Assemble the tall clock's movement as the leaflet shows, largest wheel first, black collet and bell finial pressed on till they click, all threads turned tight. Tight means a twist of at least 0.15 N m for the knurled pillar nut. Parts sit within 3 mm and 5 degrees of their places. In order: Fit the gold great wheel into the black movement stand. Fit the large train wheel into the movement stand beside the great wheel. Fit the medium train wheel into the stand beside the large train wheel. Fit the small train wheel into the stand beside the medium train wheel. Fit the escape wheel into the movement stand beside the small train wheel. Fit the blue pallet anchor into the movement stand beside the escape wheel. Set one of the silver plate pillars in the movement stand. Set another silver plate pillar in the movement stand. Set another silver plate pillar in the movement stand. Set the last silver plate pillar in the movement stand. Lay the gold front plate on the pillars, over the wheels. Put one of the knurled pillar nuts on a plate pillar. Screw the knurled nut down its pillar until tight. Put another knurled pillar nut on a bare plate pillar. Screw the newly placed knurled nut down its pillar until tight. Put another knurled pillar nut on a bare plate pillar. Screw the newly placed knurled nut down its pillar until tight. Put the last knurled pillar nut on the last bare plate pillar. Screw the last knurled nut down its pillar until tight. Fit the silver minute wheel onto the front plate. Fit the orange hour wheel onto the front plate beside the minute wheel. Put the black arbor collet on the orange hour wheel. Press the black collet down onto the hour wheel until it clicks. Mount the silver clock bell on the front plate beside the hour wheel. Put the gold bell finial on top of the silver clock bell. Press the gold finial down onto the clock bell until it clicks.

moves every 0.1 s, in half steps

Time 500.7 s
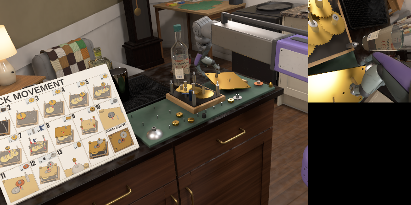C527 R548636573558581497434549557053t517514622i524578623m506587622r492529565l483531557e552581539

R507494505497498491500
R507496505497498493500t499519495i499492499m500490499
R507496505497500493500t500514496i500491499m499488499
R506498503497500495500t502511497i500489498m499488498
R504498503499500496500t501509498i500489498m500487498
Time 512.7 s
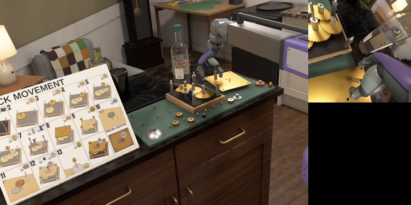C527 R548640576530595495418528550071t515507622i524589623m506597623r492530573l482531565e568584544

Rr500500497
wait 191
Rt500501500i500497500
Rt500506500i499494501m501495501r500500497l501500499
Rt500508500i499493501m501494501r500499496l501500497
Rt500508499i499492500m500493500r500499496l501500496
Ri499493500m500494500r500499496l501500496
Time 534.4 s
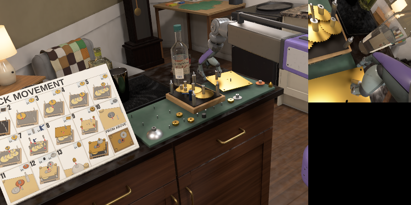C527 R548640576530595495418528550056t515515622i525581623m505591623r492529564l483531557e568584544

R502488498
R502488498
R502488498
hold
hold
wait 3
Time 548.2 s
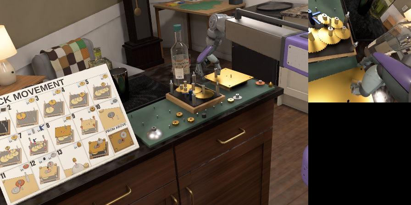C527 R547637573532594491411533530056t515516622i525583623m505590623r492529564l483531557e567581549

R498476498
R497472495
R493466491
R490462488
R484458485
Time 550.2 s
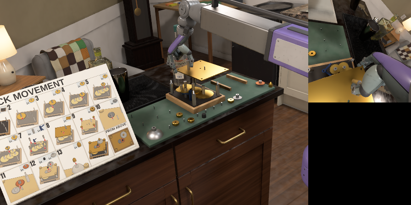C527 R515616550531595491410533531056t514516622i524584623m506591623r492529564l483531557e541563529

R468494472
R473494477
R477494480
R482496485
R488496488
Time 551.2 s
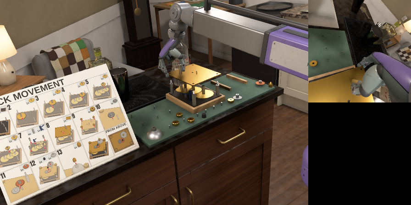C527 R507617544531595491410532530056t514516622i524584623m506591623r492529564l483531557e533563523

hold
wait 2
R502494498
R503494496500502498500
R503496496
R503496496498502498500t503524495
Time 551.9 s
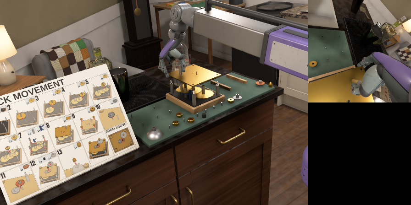C527 R507617544530595491411532531056t514516622i524584623m506591623r492529564l483531557e534564523

R503498496
hold
R502496498
hold
R502494498
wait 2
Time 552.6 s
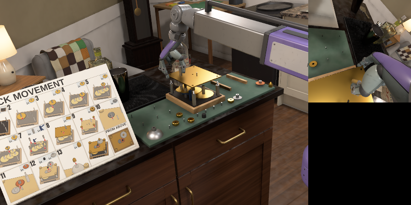C527 R508618543530595491411532532056t515516622i524584623m506590623r492529564l483531557e534565523

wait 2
R502494498
hold
R502494498t501525495i496483499
R502494498
R502496498498498498500
R502498498
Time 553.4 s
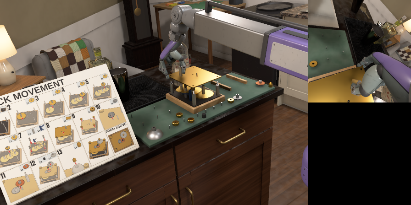C527 R508619543530595491410532531056t515516622i524584623m506591623r492529564l483531557e534565523

R502500498
R502502498
R502504498
R502504498
R500502498
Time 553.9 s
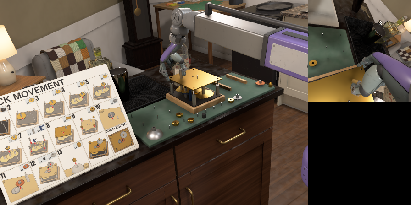C527 R508621543530595491410532531056t515516622i524584623m506591623r492529564l483531557e534567523

R500498498
R502496498
hold
R502494498
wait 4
R502494498501502496500
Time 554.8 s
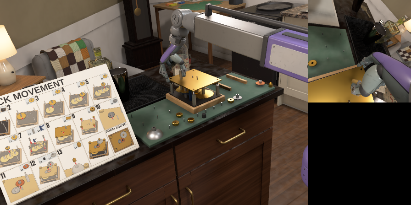C527 R508622543530595491410531531056t515516622i524584623m506591623r492529564l483531557e534568523

hold
hold
R500494500
R500496500
R502500498
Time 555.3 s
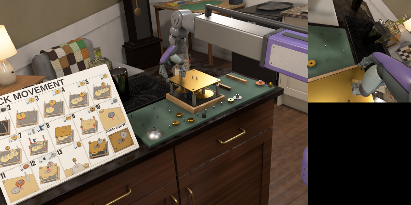C527 R507623544530595491411532532056t515516622i524584623m506591623r492529564l483531557e534569523

R503500496
R502502498
R502500498
R502500498
R502498498
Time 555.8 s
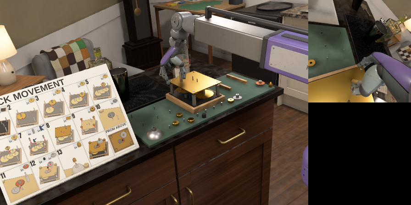C527 R507625543530595491411532532056t515516622i524584623m506591623r492529564l483531557e534570522

hold
hold
hold
R502494498
R502496498
R502500498
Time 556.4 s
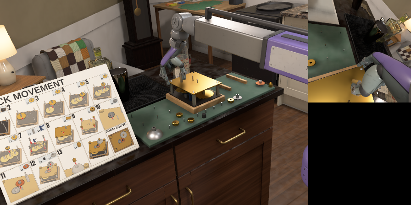C527 R507625543530595491411532532056t515516622i524584623m506591623r492529564l483531557e534571522

R502502498
R502500498
R502498498
hold
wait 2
R502498498500500502500t501512498i498492500m501488499r500500499
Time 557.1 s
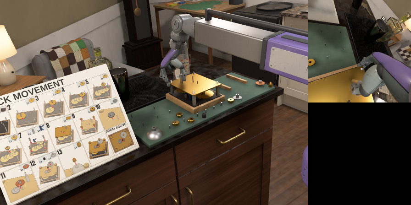C527 R508627543530595491411532532056t514516622i524584623m506590623r492529564l483531557e534572523

Rt500501500i501500500m499500500r500500499
Rt500499500i500501500m500501500r499500500
Rr499500500
Rt500499500i499501500m501500500r501500500
Ri499501500m501501500r501500500
Rt500495500i499505499m501505500l500500501
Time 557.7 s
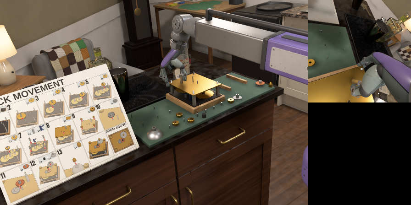C527 R507627543529595491410531532062t514513622i524586623m506593623r493529565l483531557e534573523

Rt500487500i499510498m501509500r499501505l500500502
Rt501481500i500512498m500511500r499501506l500500508
Rt501484500i500510498r499501509l500500510
R502496498t501492500r499502508l500500505
Rt500498500m500501500r499502506l500501502
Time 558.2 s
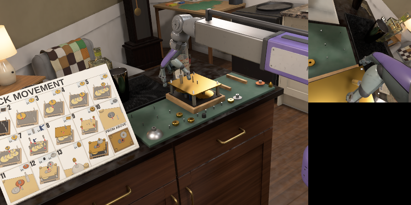C527 R507627543530595491410531532093t515493622i524601620m506605623r492530575l483531565e534572523

Rm500499500l500501502
Rm500498500l500502505
Rm500497500
hold
Rl500500502
R502486498
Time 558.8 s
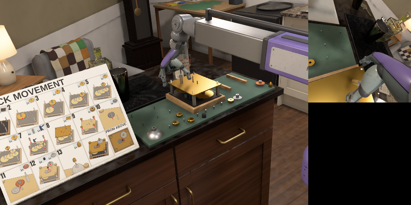C527 R507627543530595491410531532093t515493622i524601620m506602623r491532578l482532570e534572523

R502468498
R502448498
R502434498
R503438482502504502500t500503500i500497501m500497500
R503458458503510509500t500506500i500494502m500493500
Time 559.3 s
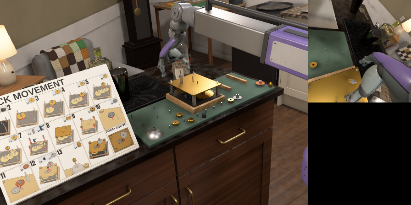C527 R507615543529595491410530533093t515493622i524600620m506601623r491532579l482532570e534562522

R504480428506516515500t500509500i500491502m500491500
R503496407509522522500t500510500i500490502m500490500
R504510403511524522500t500511500i500490501m500489500
R504524415509520520500t500510500i500490501m500489500
R505538436506516515500t500509500i500490500m500489500
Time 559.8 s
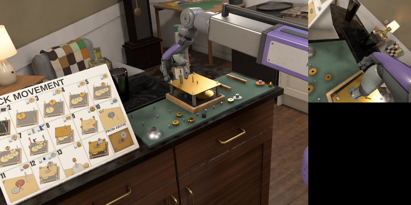C527 R507615523512599494414514549062t515508622i524585623m506585623r491532579l482532570e543566496

R503546448504512511500t500507500i500490500m500489500
R503550458505508507500t500506500i500490500m500495500
R502554462505508507500t500506500i500496500m500495500
R502556464505508507500t500507500i500497500m500496500
R504556466505508507500t500499500i500497500m500497500
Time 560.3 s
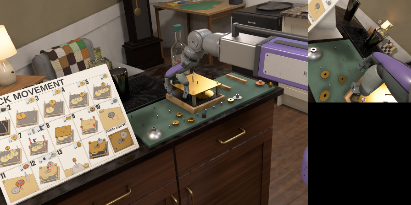C527 R507629512505600498418505557040t515519622i524574623m506574623r491532579l482532570e547579482

R503548470503506507500t501509497i499491499m500492498r500499497l500500498
R502534476503504507500t500499500i500499500m500499500r500500499l500500501
R503522484501504504500t499501500i500502500
R504512490t499500501
R503506496
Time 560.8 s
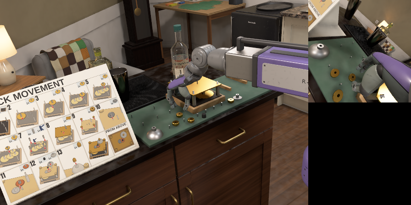C527 R507638507500600500420501560035t515522622i523571623m506571623r491532578l482532570e549587475

R502502498
R502500498
hold
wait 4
R502500500
hold
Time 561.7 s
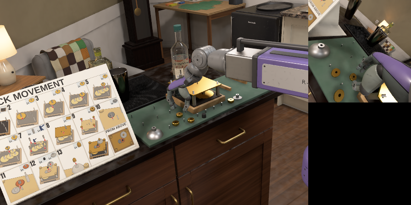C527 R507638506500600499420501560034t515523622i523572623m506572623r491532578l482532570e549588475

hold
hold
R500512498502500500500
R498524498
R498528500502500502500
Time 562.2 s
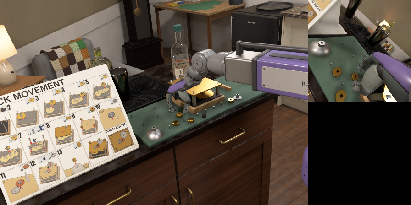C527 R506642506500600500420500560034t515523622i523572623m506572623r491532578l482532570e549590475

R500520500
R502512500
R502506498
hold
R502500498
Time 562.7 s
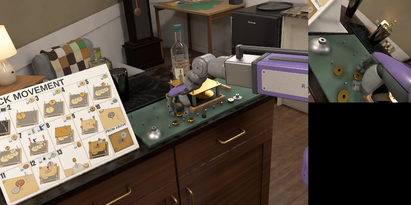C527 R506645506500600501420499560034t515523622i523572623m506572623r491532578l482532570e549593475

hold
R502500500
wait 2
Rt500503500i500499500m500498500
Rt500506500i500496500m500495500
Rm500495500
Rt500505500i500496500m500495500
Rt500505500i500495500m500495500
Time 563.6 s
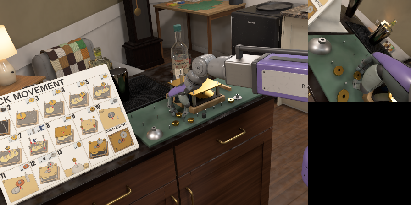C527 R506645506500600500420499560024t515528622i523567623m506566623r491532578l482532570e549593475

Rt500505500m500495500
Rt500505500i500495500m500495500
Rt500502500i500498500m500499500
Rt500507498i500498500m500497499r500499499l501500499
Rt501511496i499496499m500495497r500499496l501500497
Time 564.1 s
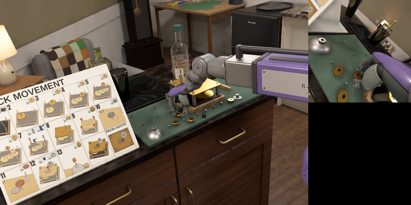C527 R506644506500600500420500560019t515529623i524564623m506563624r491532578l482532570e549593475

Rt501513495i499495499m500494497l502499496
Rt501513496i499494499m500493497r500499496l502499496
Ri499493499r500499496l502500496
Rr500499496l501499496
Rr500499496l501499496
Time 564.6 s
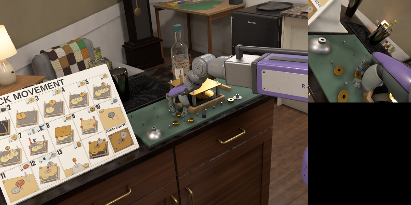C527 R506645506500600500420499560017t515531622i523563623m506563623r491530573l484531563e549593475

Rr500499496l501499496
R504486503r500499496
R507466507500498500500r500499496
R511442520500492500500i500495499r500499496l500501499
R518424539500486500500
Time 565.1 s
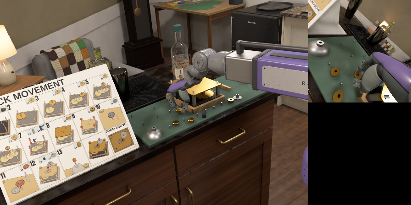C527 R507639508500600500419500559017t515530622i524563623m506562623r492528568l484530559e550588477

R521414554500482500500i499495499r500500496l500501499
R524406563500478500500
R526406565500476500500
R529406570498476500500
R530420574498474500500r500500497
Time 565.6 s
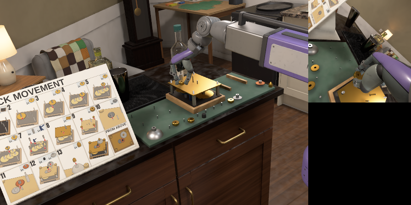C527 R512616524500600500410500543017t515530622i524563623m506562623r492528566l483531557e555570495

R532440578500470500500
R535464583500466500500
R536484589500462500500
R536500587500462500500
R534514579500466500500
